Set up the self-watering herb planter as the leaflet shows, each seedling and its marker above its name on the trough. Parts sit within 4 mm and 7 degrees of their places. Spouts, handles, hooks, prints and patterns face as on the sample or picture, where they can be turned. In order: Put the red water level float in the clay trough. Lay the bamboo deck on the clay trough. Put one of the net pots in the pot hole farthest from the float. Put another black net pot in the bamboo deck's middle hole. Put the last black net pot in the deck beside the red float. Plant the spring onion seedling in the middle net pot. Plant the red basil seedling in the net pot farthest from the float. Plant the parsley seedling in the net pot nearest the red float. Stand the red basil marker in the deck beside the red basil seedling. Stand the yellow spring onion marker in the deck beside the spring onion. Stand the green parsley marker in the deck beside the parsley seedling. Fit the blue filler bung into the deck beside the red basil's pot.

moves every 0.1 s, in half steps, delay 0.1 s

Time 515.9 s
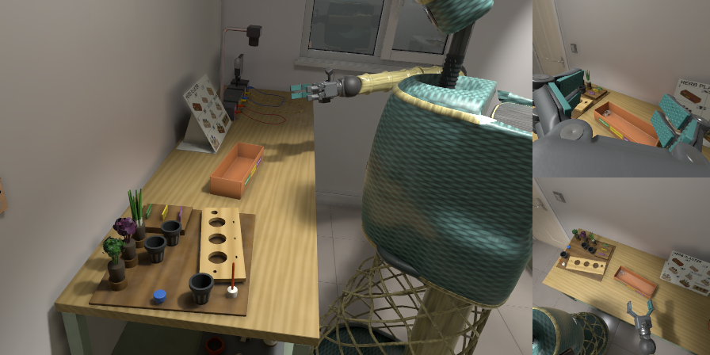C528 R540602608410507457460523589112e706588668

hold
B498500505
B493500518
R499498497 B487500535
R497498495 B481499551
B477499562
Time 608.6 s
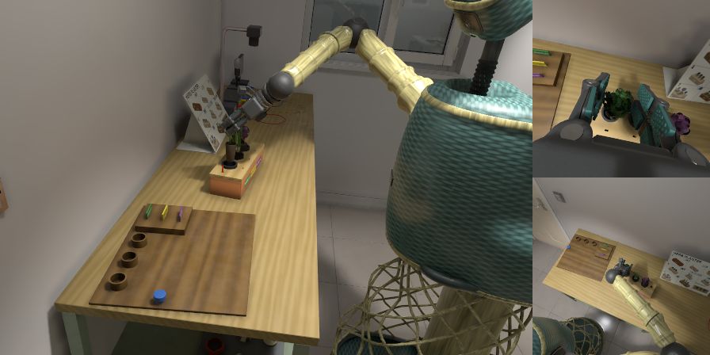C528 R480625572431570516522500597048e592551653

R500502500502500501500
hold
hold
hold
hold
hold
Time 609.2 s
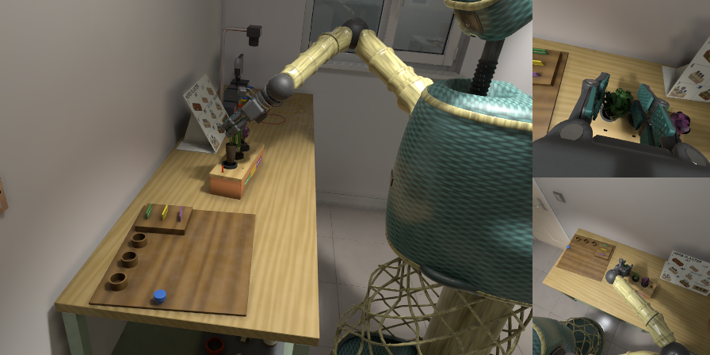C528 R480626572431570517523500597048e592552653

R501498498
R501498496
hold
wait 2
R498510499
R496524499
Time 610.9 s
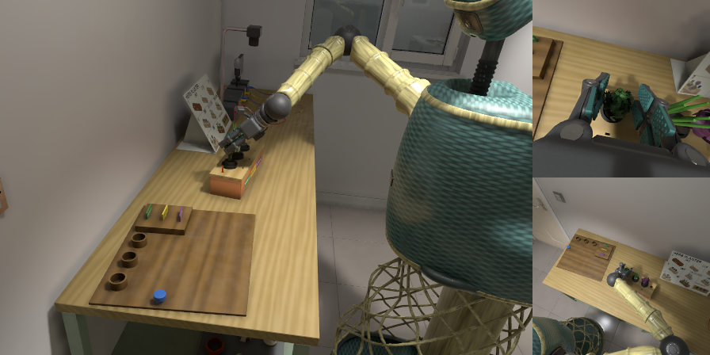C528 R480642572431570517523500597048e586559653

hold
hold
hold
hold
hold
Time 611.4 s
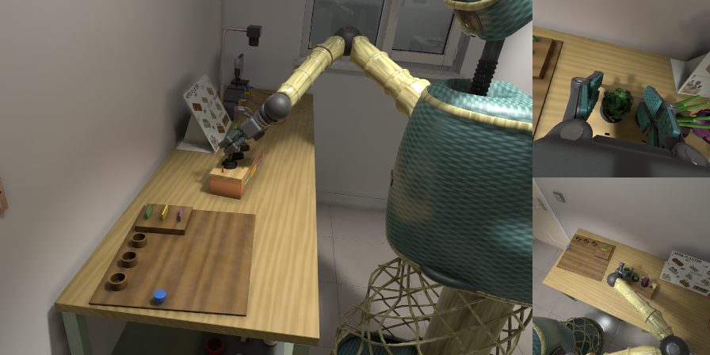C528 R479642572431570517523500597066e586559653

hold
hold
R503494499
R505486497
R514466494
R521448488
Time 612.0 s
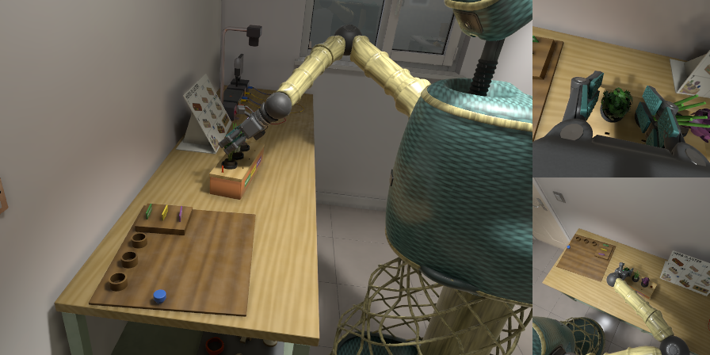C528 R480641572431570517523500597066e587558653

R519436473500498500500
R508442454500496500500
R483470429501492498500
R460506409499490497500
R444534398499486497500e405506436
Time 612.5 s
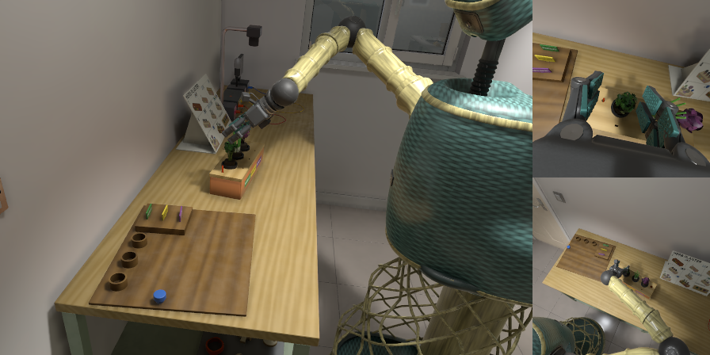C528 R482628562430570514520500598066e585550649

R437550396501484498500e399522434
R436560398500482500500e401528428
R435562395498482499500e406530426
R436564398498482499500e413536426
R436566398500482500500e416544427
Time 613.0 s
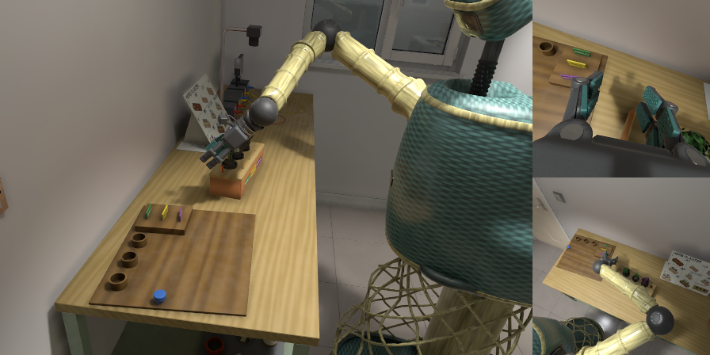C528 R466641535431572504506500600066e560554630

R439568403500484500500
R441566408498484499500
R452554421498488499500
R463542440500492500500
R478526464500494500500
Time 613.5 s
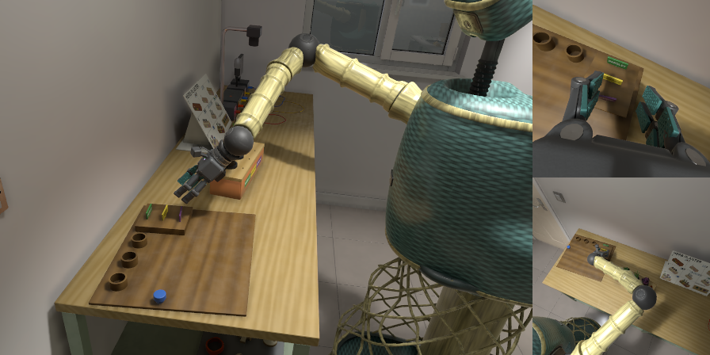C528 R450658510432573495492500600066e540565610

R488512484
R495502496
hold
hold
hold
hold
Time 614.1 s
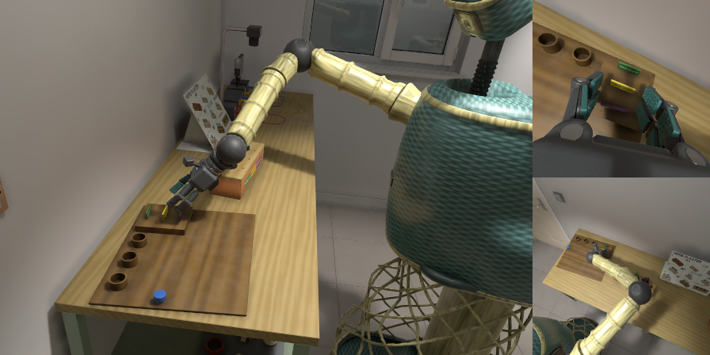C528 R447662505432573493490500599066e536568605

hold
hold
R502502501
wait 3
R500506500
R502516501
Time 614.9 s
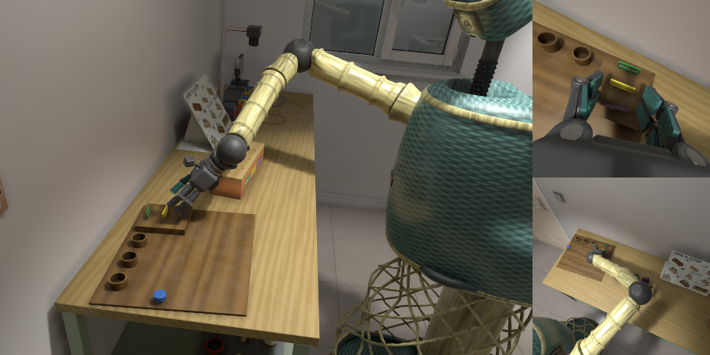C528 R447662505432573493490500599066e536568606

R503530499
R503538499
R503532499
R502522501
R500510500
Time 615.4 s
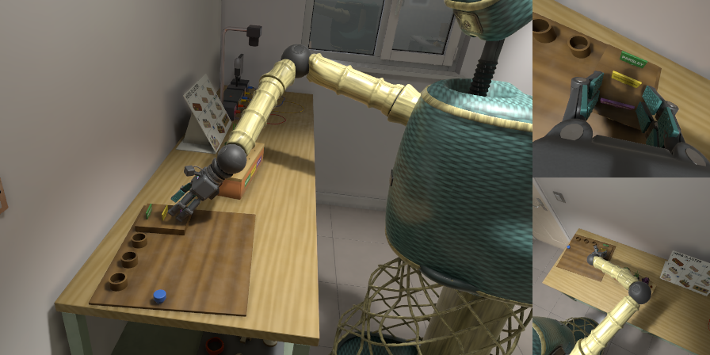C528 R448670505432573493490500599066e535573605

hold
hold
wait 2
R500500500500500500486
hold
hold
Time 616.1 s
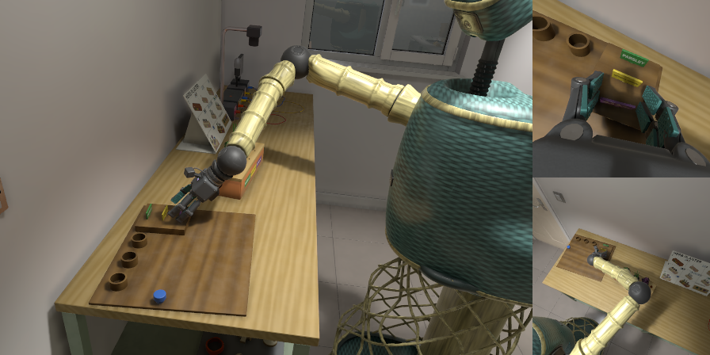C528 R448671505432573493490500599062e534574605

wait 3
R500496500
R502488501
R504472501
R510458501
R525444502
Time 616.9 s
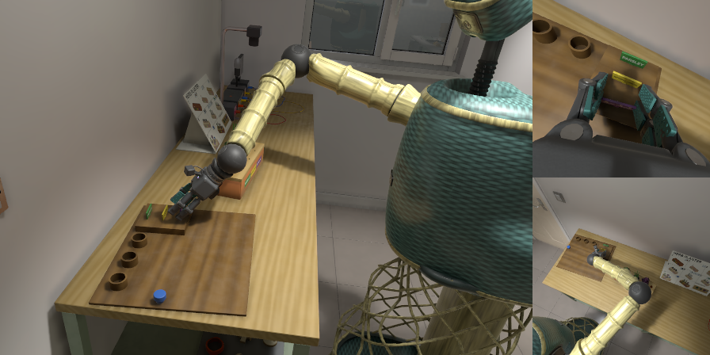C528 R448669505432573493490500599054e535572605

R541434505
R556430508
R565430514
R571436529500502500500
R570442550500504500500
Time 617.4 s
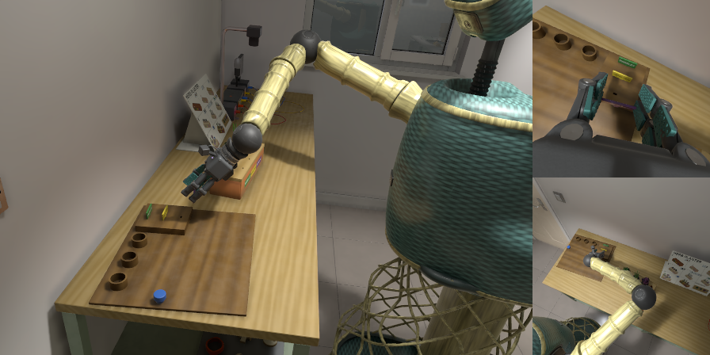C528 R459651507432573493490500599054e543560612

R568456575501506498500
R566466595501508498500
R563476611500510500500
R560482620500512500500
R560488622501512498500
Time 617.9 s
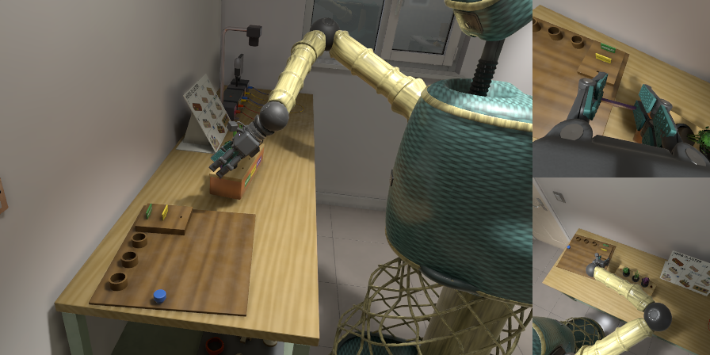C528 R477640528431572497496500600054e562552631

R560492622501514498500e606514589
R560494622501514498500
R560496622501514498500
R561500623501514498500
R560502620502514501500
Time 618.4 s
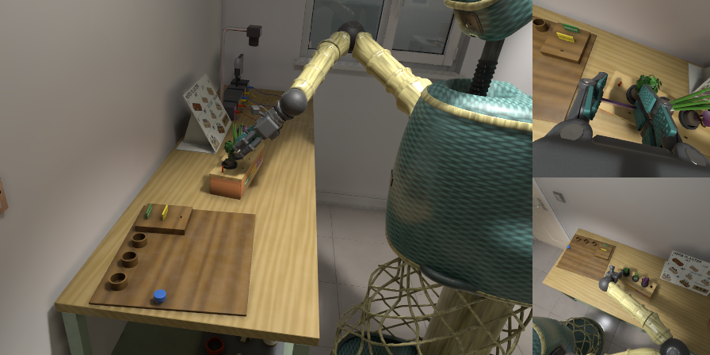C528 R493637560432573504507501600054e592555655

R560506622502514501500
R560508622501514498500
R554512614501512498500e628568545
R540516603501510498500
R519522584501508498500
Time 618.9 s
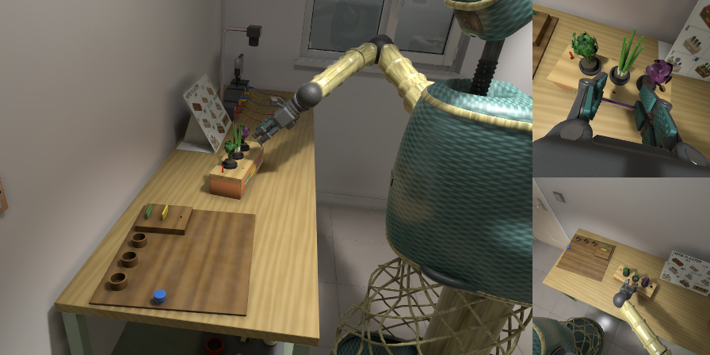C528 R509638592432573512518500598054e628569671

R499522561
R485524539
R476524524502502501500
R470522516
R469522511
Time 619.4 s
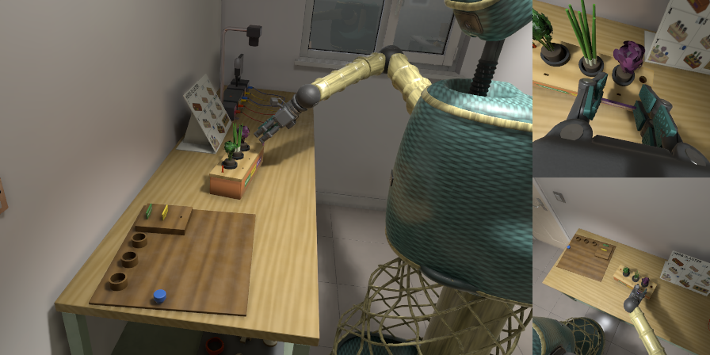C528 R509645607433573515522500598054e638577674

R470520507
R475516505
R482510503
R492506499
R498502499
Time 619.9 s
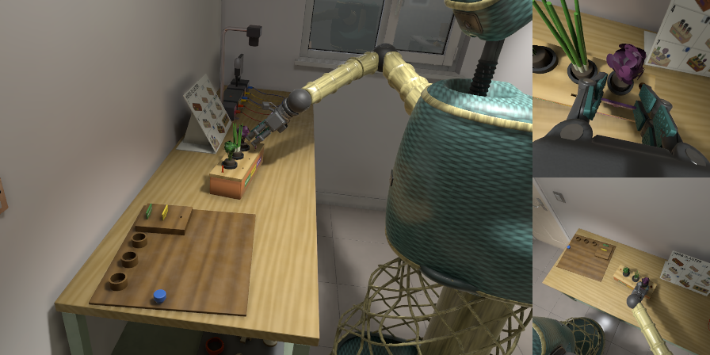C528 R502650610433573515522500597054e631576673

hold
hold
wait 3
R498506499499500496500
R496512501499498491500
R497516501
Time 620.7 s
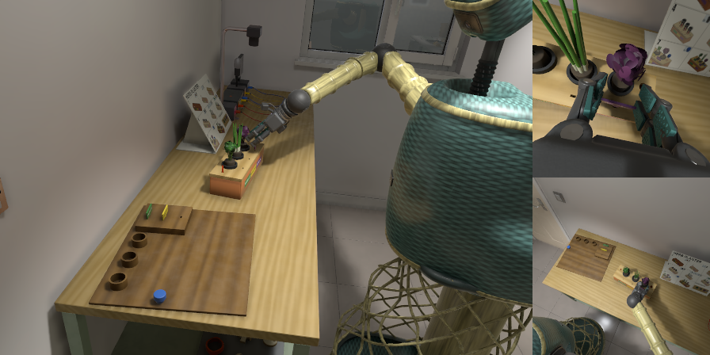C528 R501650610434574515522500597054e630575673

R500520500
R502528501501500498500
R499534502
R495522503
R498504499
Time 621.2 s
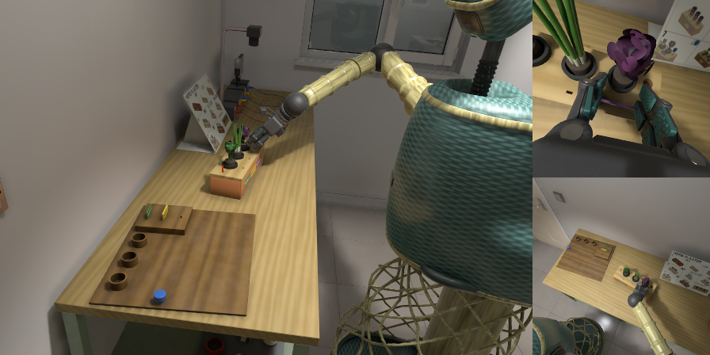C528 R501656610437576515522499598054e628576672

hold
hold
hold
hold
hold
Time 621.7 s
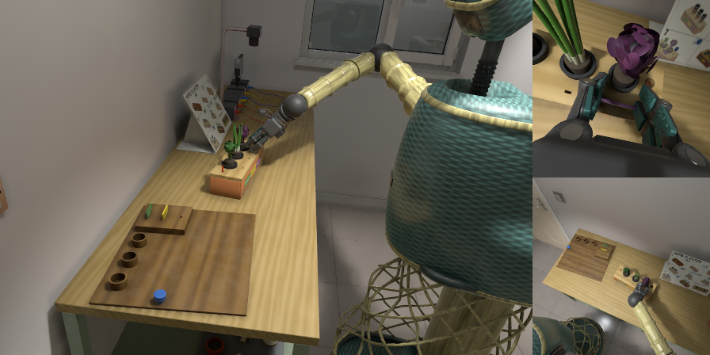C528 R501657610437576515522499598054e628576672

R501498498500500500512
hold
hold
hold
hold
